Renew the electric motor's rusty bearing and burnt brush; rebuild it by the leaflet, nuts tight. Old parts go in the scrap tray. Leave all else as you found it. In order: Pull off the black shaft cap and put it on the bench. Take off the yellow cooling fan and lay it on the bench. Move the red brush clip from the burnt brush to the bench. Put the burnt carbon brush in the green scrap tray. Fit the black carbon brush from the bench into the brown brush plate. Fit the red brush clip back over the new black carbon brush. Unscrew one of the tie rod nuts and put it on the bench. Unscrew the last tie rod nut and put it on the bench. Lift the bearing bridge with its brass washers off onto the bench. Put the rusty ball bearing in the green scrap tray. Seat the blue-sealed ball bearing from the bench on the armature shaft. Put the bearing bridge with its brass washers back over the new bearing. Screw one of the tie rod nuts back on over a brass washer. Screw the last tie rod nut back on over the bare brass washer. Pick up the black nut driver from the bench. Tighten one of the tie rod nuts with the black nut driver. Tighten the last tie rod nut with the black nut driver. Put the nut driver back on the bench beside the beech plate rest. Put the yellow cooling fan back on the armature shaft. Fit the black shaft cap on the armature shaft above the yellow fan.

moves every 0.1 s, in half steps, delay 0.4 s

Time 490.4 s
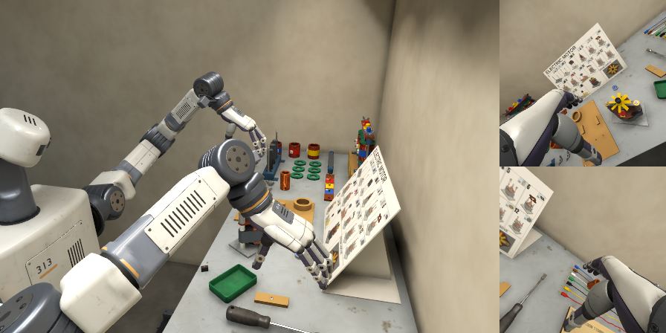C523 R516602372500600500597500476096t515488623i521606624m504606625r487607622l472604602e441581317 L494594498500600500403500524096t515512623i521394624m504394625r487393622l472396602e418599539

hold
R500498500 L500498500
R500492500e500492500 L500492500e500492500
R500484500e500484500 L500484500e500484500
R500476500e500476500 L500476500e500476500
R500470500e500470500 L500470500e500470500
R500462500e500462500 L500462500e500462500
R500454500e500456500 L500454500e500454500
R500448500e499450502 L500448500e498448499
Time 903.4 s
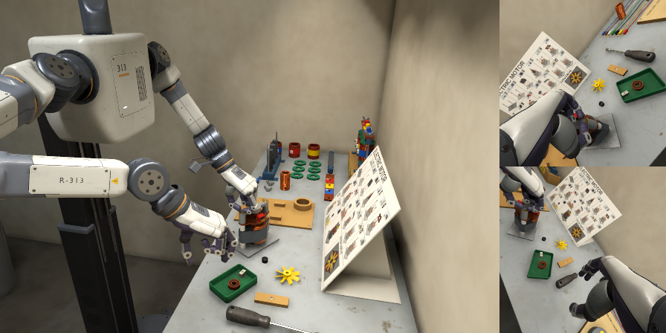C523 R477614396497600498596503527055t515512624i524582626m506581626r490540566l479539559e384543354 L494630467505600506424500565000t518465606i519443607m506456571r490460563l479461557e465602560

L498502499499612502500m500500497r500499498l500499498
L500502500499610502500t501494497
L500502500499580502500t501497499i501503499
L500500500497540501500t500501500i500499500m500500502r500501501l500501501
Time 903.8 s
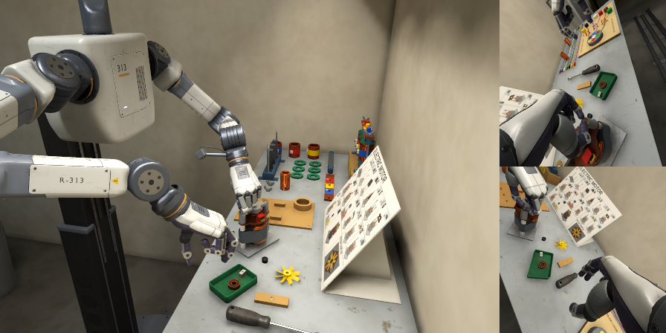C523 R477614396497600498596503527055t515512624i524582626m506581626r490540566l479539559e384543354 L494630466508600501492499600000t517465606i518443608m506456567r490460559l479460554e479587570

Lt500502500i500497500m500500502
Lt499503500
L500500500500502500500t500501500
Lt500501500i499498500m500500503r500500502l500500502
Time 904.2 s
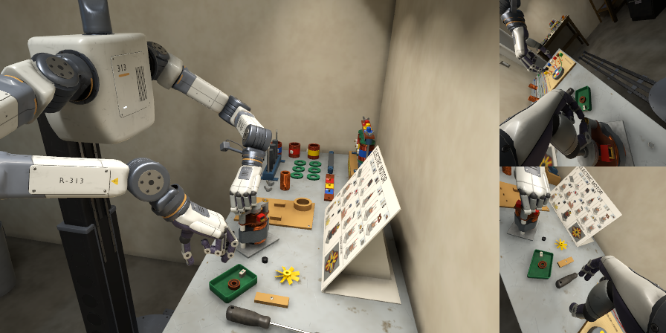C523 R477614396497600498596503527055t515512624i524582626m506581626r490540566l479539559e384543354 L494630466506600497545500589000t518465606i519443608m506456565r491459559l479459553e486580567

L501500498502474501500m500500505r500499504l501501503
L500502500502434501500m500500502e467532524
L499502502500404500500m500500502r499499503l501501503e441562527
L499500504498392499500m500500502r499500502l500500502
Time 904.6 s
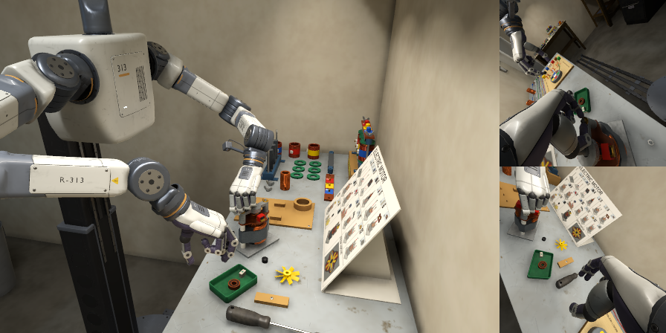C523 R477614396497600498596503527055t515512624i524582626m506581626r490540566l479539559e384543354 L494630466506600496547500588004t517467606i518440608m506456568r491460560l478460554e486580566

L501498503499388497500m500501503r500500502
L502498501501388498500m500500502r500500502l500500501
L502500501501388498500m500500502l500500501
L500500500501388498500
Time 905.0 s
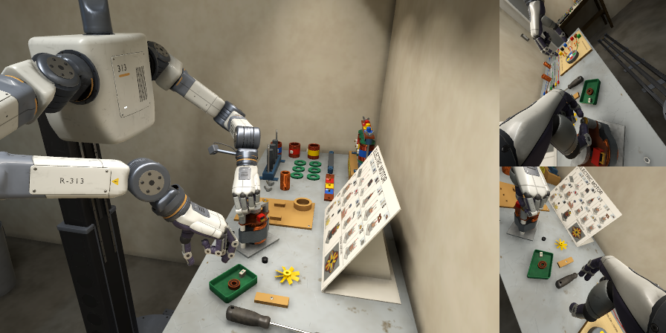C523 R477614396497600498596503527055t515512624i524582626m506581626r490540566l479539559e384543354 L494630466506600501492500600005t517467606i518439608m506456571r490460564l479461558e477589570

L497500501501386498500t500496501i501505500
L497500501501386498500
L497500501503412499500t500496500i501506499
L497500501502452501500t500502500i500506500
